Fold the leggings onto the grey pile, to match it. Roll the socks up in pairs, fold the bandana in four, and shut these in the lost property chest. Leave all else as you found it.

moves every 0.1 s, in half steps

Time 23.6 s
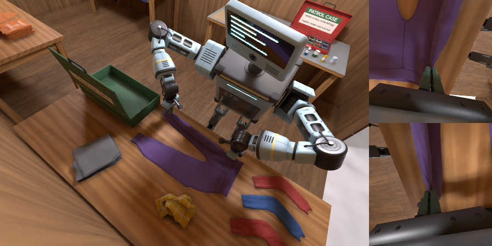C554 R497719428504600505443506418003e474625488 L586721358507599510556488582004e644632324

R470470461503500497500 L481476471508500494500e499494501
R470476459504500498500 L478478468508500494500e492494503
R469480457504500498500 L476480467507500496500
R466482454504500498500 L475484465507500496500
R464484453503500497500 L475488463505500494500
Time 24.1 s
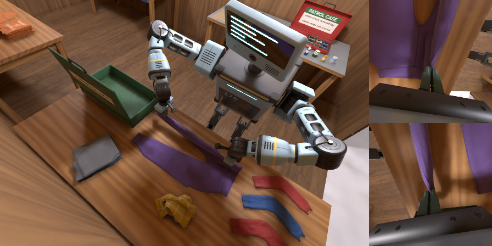C554 R489713417506599509443511419003e475621479 L580715350512598517556479580004e643632325

R464490450503500497500 L473492461505500494500
R467494453 L475496465507500496500
R479498470503500500500 L485498478
hold
hold
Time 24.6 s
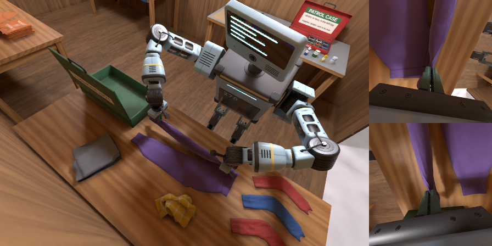C554 R483711407508599511443513419003e475621470 L575714343515597521555474579004e639634325

hold
hold
hold
L499502499
hold
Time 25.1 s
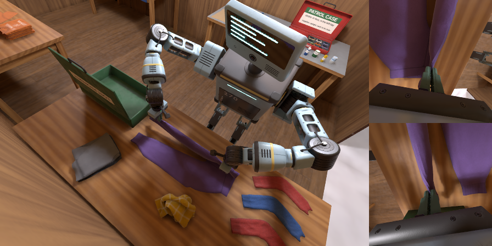C554 R483711407508599511443513419003e475621470 L575714343515597521555474579004e639634325

hold
hold
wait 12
R484508482501500499500 L490498485503500497500
R470516464503500497500 L478498468507500496500
R467522456506500497500 L472502460508500494500
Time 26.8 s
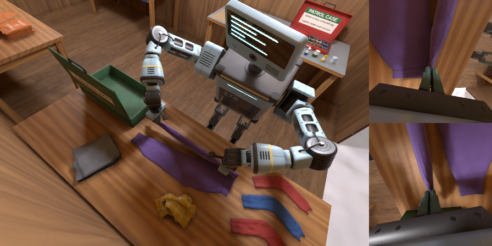C554 R480712404509599512443515419003e475622466 L573714340516596523555472579004e636636325

R469524457506500497500 L473508461508500494500
R470524459506500497500e496540452 L475512465507500496500
R470528461506500497500e496546455 L476514467505500494500
R472532463506500497500e497550459 L478518468505500494500
R472534463506500497500e501548458 L479522470507500496500
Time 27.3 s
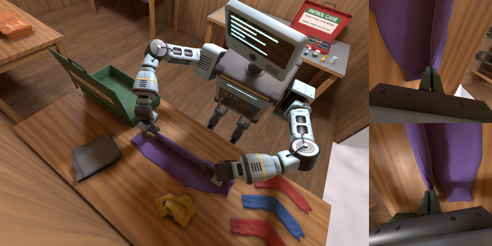C554 R472720393512598517444521420003e474633453 L566717330521593530553463577004e627643327

R473532464506500497500e504542455 L481524471507500496500
R476530467 L482526475507500496500
R478528468503500497500 L485528481505500494500
R476524470e507550463 L487528482505500494500
R479524472503498500500e505564480 L490532485507500496500
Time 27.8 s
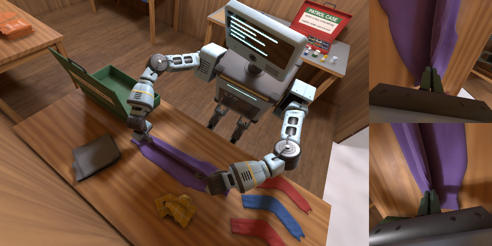C554 R466727383515597521445526421003e477644441 L562724324525590536551456574004e616652331

R482524475e504572490 L491534486507500496500
R485522481e504576493 L494534492505500494500
R488514489499500501500e501552501 L497532494505500494500
L499520499
hold
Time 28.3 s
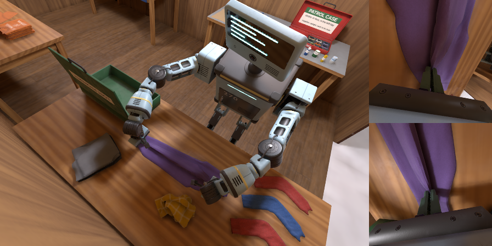C554 R463732380515597521445526421003e477659439 L560732322529586541549450571004e608662336

hold
hold
hold
hold
R498502496497500503510 L500504497497500503510
R495506490494502503516 L498506493496500504516
